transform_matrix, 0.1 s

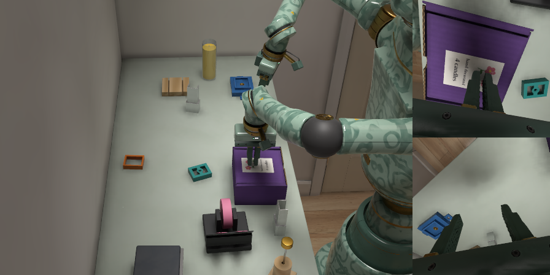R 419 -267 163, 16 -6 -98, 42 91 1, 62. L 481 -2 98, 0 -1 -100, 100 -5 0, 6. Base. Camera 686 1130 1170, -5 -76 -65, -100 6 0
right matrix: -0.894 0.417 0.161 0.419 0.413 0.909 -0.062 -0.267 -0.172 0.011 -0.985 0.163; gripper: 0.062
left matrix: 0.055 0.999 0.002 0.481 0.998 -0.055 -0.005 -0.002 -0.005 0.002 -1.000 0.098; gripper: 0.006
base: 0.000 0.000 0.000

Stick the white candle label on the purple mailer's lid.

left matrix: 0.055 0.998 0.003 0.494 0.998 -0.055 -0.005 -0.003 -0.005 0.003 -1.000 0.093; gripper: 0.008
